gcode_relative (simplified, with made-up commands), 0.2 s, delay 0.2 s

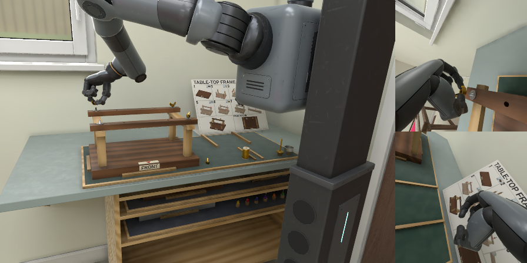R 519 -341 160, 0 0 -100, 83 56 0, 7, tips 17 30 108, 25 63 109, 6 44 75, -13 40 66. L 623 368 212, -4 35 -94, -85 -51 -15, 3, tips 16 -30 108, 25 -55 110, 6 -44 67, -13 -41 60. Base. Camera -419 670 432, 76 -58 -29, -60 -80 4

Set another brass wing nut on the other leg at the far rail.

T2 G91 G1 X-0.1 Y-1.0 Z-7.2 A0.0 B0.0 C0.0 S0.0
